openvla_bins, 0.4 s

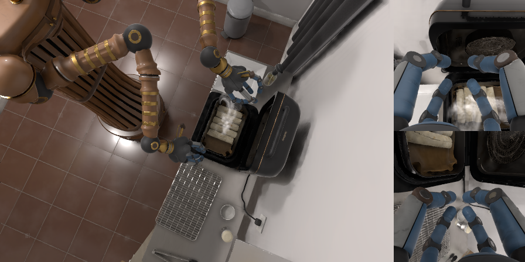R 13 112 1146, 74 21 64, 26 79 -56, 24, tips 0 -22 179, 22 0 178, 0 22 178, -22 0 178. L 254 -163 1050, 72 45 54, 10 69 -71, 50, tips 0 35 179, 34 0 179, 0 -35 179, -35 0 179. Camera 1411, -1 -16 -99

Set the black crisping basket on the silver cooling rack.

156 120 151 128 127 128 31 128 128 128 128 128 128 128 128 128 128 128 128 105 101 190 125 120 135 64 128 128 128 128 128 128 128 128 128 128 128 128
